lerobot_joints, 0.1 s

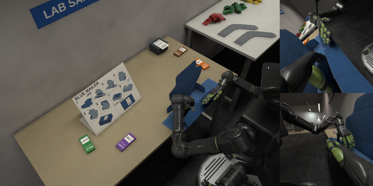R joints 17 30 -17 111 99 -86 -12, 312 -70 886, -55 48 -68, 44 86 26, 30, tips 55 104 74, 27 143 96, 5 153 102, -17 142 101, -38 123 85. L joints 46 31 -42 101 78 -83 -36, 443 75 865, 2 -3 -100, -7 100 -3, 96, tips 16 12 122, 21 -106 124, 4 -108 125, -13 -107 121, -28 -105 102. Torso joints 369. Base. Camera -117 914 2186, 51 -40 -76, -68 -73 -7
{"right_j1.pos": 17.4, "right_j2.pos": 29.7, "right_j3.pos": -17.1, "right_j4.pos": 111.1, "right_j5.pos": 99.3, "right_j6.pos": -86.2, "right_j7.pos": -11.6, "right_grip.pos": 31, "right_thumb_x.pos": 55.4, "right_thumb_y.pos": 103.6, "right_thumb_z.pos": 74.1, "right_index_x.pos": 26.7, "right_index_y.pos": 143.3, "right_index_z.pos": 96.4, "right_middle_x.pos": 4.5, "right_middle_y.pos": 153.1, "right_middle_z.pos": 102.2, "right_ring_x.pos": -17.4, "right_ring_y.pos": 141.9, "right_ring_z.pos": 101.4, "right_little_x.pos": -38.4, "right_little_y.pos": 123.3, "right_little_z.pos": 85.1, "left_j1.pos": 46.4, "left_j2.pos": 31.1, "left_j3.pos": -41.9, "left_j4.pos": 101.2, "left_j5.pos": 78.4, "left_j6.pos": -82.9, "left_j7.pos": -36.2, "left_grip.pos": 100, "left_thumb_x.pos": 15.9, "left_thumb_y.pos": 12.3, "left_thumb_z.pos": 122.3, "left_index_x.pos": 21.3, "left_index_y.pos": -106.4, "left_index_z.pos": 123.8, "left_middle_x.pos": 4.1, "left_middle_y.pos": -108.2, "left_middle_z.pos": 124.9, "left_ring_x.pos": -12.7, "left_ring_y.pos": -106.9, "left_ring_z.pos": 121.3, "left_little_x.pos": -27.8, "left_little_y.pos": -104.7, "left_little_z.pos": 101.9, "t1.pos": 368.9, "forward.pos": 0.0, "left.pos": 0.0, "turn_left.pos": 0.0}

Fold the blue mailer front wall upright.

{"right_j1.pos": 17.9, "right_j2.pos": 29.6, "right_j3.pos": -18.0, "right_j4.pos": 109.6, "right_j5.pos": 98.9, "right_j6.pos": -86.7, "right_j7.pos": -9.8, "right_grip.pos": 31, "right_thumb_x.pos": 55.4, "right_thumb_y.pos": 103.5, "right_thumb_z.pos": 74.2, "right_index_x.pos": 27.4, "right_index_y.pos": 143.4, "right_index_z.pos": 97.2, "right_middle_x.pos": 4.5, "right_middle_y.pos": 153.1, "right_middle_z.pos": 102.1, "right_ring_x.pos": -18.1, "right_ring_y.pos": 145.0, "right_ring_z.pos": 97.3, "right_little_x.pos": -53.4, "right_little_y.pos": 119.3, "right_little_z.pos": 84.6, "left_j1.pos": 45.2, "left_j2.pos": 31.0, "left_j3.pos": -42.5, "left_j4.pos": 99.9, "left_j5.pos": 78.5, "left_j6.pos": -82.5, "left_j7.pos": -38.2, "left_grip.pos": 93, "left_thumb_x.pos": 13.9, "left_thumb_y.pos": 7.3, "left_thumb_z.pos": 122.7, "left_index_x.pos": 21.2, "left_index_y.pos": -106.2, "left_index_z.pos": 123.8, "left_middle_x.pos": 7.1, "left_middle_y.pos": -104.2, "left_middle_z.pos": 126.4, "left_ring_x.pos": -12.6, "left_ring_y.pos": -106.7, "left_ring_z.pos": 121.3, "left_little_x.pos": -28.5, "left_little_y.pos": -105.8, "left_little_z.pos": 101.5, "t1.pos": 368.2, "forward.pos": -0.1, "left.pos": -0.1, "turn_left.pos": 0.0}
